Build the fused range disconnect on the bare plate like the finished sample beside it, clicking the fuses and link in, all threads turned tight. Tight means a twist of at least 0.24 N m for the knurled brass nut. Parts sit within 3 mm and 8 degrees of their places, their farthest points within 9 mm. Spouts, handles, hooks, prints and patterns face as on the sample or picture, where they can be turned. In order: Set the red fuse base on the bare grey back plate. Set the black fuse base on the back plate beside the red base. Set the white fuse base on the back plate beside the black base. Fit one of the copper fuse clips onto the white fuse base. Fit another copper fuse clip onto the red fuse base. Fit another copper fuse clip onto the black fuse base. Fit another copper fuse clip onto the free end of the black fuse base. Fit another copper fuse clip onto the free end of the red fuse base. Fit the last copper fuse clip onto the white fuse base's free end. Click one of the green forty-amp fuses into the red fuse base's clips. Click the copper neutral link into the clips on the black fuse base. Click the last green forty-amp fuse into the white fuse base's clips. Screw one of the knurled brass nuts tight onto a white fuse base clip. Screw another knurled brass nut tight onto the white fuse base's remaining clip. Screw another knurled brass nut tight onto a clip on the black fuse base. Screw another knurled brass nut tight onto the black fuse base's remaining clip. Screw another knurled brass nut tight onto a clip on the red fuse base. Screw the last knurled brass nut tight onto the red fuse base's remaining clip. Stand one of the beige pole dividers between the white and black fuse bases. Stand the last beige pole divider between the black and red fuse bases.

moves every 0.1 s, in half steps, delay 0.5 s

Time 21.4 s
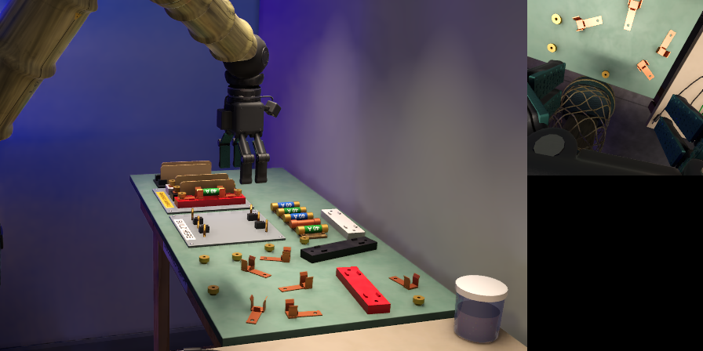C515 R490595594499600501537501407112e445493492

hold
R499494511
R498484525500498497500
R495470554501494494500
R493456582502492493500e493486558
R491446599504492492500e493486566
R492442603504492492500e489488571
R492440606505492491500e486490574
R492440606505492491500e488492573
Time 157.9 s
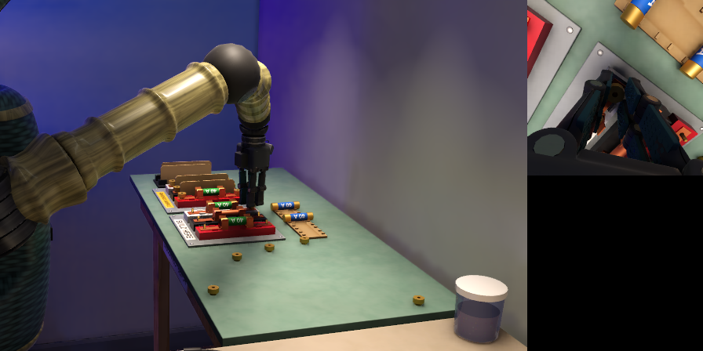C515 R495644716499600500544501410018e482545604

R500496500500606497500
R500494500500596497500e461478522
R500494500500580497510e479488509
R500494500499510498507
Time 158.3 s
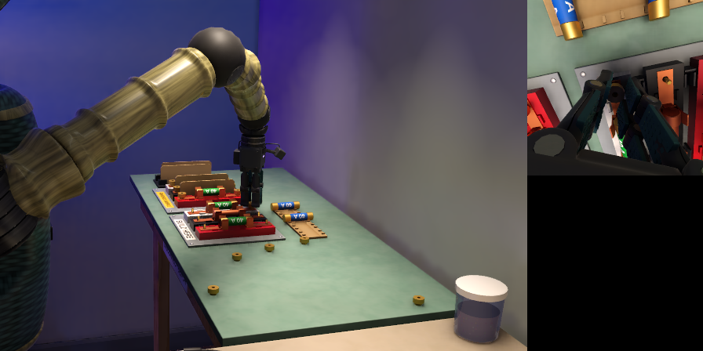C515 R495644716499600500452500412018e473538608

R500492500499430498500
R500498500500392500500e543522477
R500502500500384500500e559536471
R502502499498386501500e555540472
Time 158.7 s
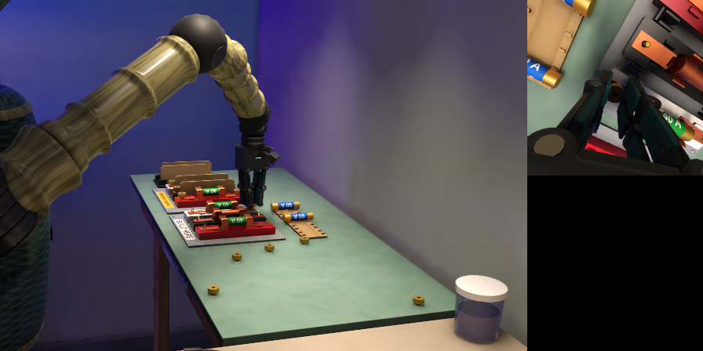C515 R495644716499600500408499460018e466534612

R502502499498388501500e543538480
R497502500500390500500
R498500501500390500500e531530484
R500500500497392500500
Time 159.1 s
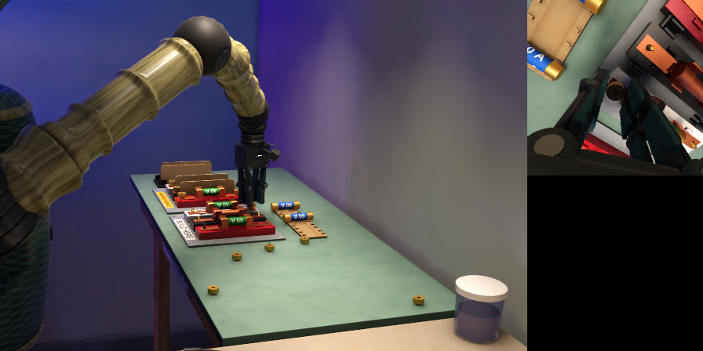C515 R495643716500600500447500415026e475539608

R502500499497392500500e528534487
R497500500498392501500
R500500500498392501500e522532489
R500500500500394500500
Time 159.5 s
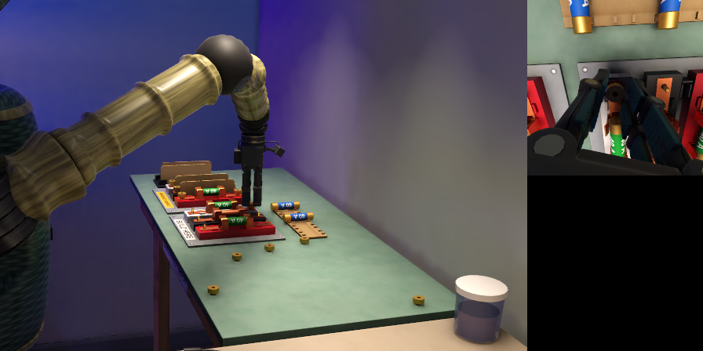C515 R495643716500600500518500402026e483546604

R497502500500392500500e521530491
R498500501498392501500
R500500500498394501500e518532493
R500500500500396500500
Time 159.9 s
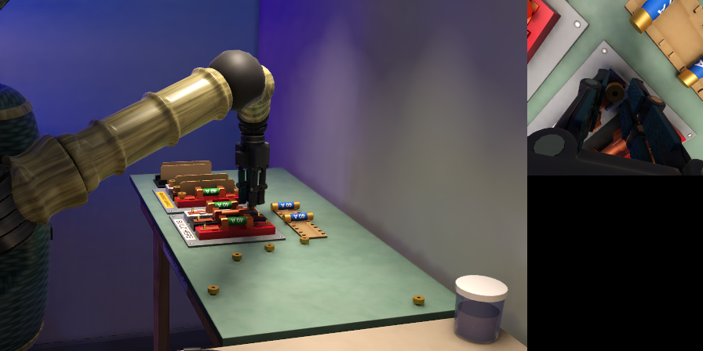C515 R495643716500600499584500446026e488553601

R499500498500398500500e513524494
R500500500498398501500
R500500500498396501500e510524497
R500500500500396500500
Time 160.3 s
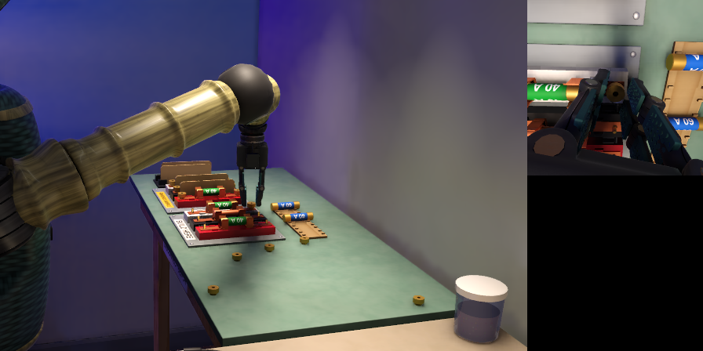C515 R495643716500600500594500534026e492559600

R500500500500396500500e510524497
R499500498498396501500
R498502501498398501500e507524499
R498500501500398500500
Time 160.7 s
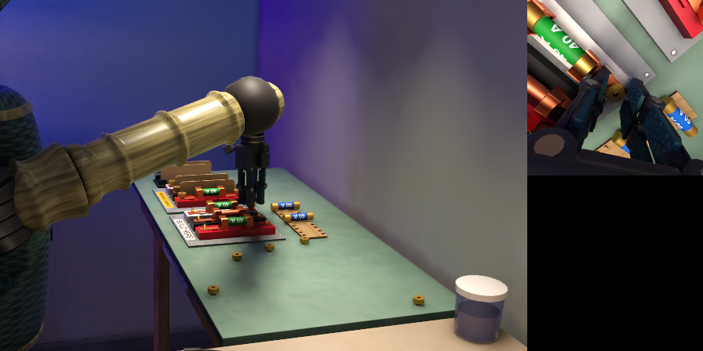C515 R495643716500600500543500590026e495564598

R498502501500396500500e506518495
R499502498500416500500
R500502500500456500500
hold
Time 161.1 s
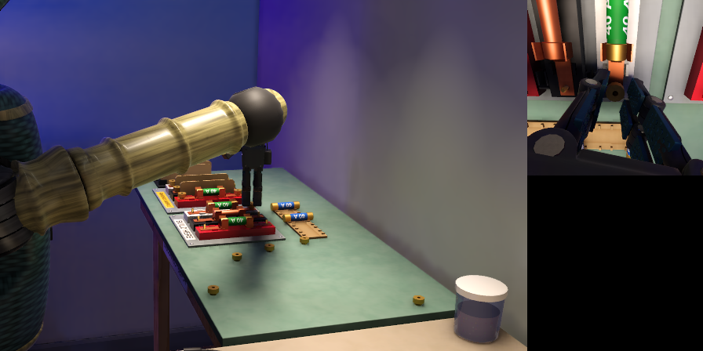C515 R495643716500600500476500597026e496569598

hold
R500498500500544500474
R500498500500588500500
R500498500502604499500
